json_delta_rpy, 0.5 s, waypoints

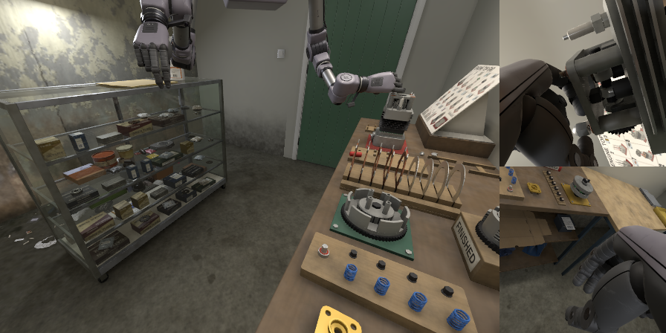R 431 -315 1087, 0 0 -100, 100 0 0, 24, tips 15 27 124, 22 66 126, 5 66 125, -11 41 66, -27 38 60. L 238 562 1029, -30 94 -18, -91 -34 -26, 12, tips 15 -26 108, 23 -65 109, 5 -43 71, -11 -41 63, -27 -38 57. Base. Camera 1049 -196 1143, -88 15 -46, 17 99 1

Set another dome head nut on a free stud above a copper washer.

{"right": {"thumb": {"thumb_x": 0.2, "thumb_y": -0.5, "thumb_z": 0.3}, "index": {"index_x": 0.1, "index_y": -0.1, "index_z": 0.0}, "middle": {"middle_x": 0.0, "middle_y": 0.6, "middle_z": -0.7}, "ring": {"ring_x": -0.2, "ring_y": 0.0, "ring_z": 0.1}, "little": {"little_x": -0.3, "little_y": 0.0, "little_z": -0.8}}, "left": {"position": {"x": 0.1, "y": 0.0, "z": 17.2}, "grip": 0.14, "thumb": {"thumb_x": 1.0, "thumb_y": -0.1, "thumb_z": 0.0}, "index": {"index_x": 0.4, "index_y": -0.8, "index_z": 0.0}, "middle": {"middle_x": 0.0, "middle_y": 0.0, "middle_z": 3.0}, "ring": {"ring_x": 0.0, "ring_y": 1.0, "ring_z": 3.0}, "little": {"little_x": -0.2, "little_y": 0.1, "little_z": 1.5}}, "base": {"forward": 0.0, "left": 0.1, "turn_left": 0.0}}
